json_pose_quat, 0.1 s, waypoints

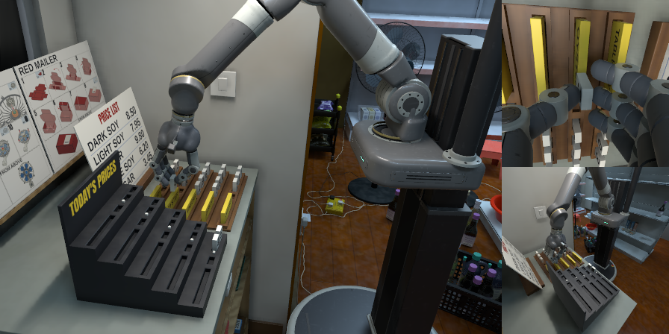R 684 44 961, 18 -4 -98, 97 -13 19, 10, tips 0 -17 175, 30 14 177, 0 16 178, -30 15 178. Base. Camera 478 1088 1541, -1 -89 -46, -100 -1 4
{"arm": {"position": [0.684, 0.044, 0.961], "rotation": [0.076, 0.748, 0.657, 0.054], "gripper": 0.010, "thumb": [0.000, -0.017, 0.175], "index": [0.030, 0.014, 0.177], "middle": [0.000, 0.016, 0.178], "ring": [-0.030, 0.015, 0.178]}, "base": [0.000, 0.000, 0.000]}

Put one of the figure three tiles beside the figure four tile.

{"arm": {"position": [0.644, 0.114, 0.967], "rotation": [0.066, 0.752, 0.653, 0.056], "gripper": 0.007, "thumb": [0.000, -0.016, 0.175], "middle": [0.000, 0.014, 0.178], "ring": [-0.030, 0.016, 0.178]}}
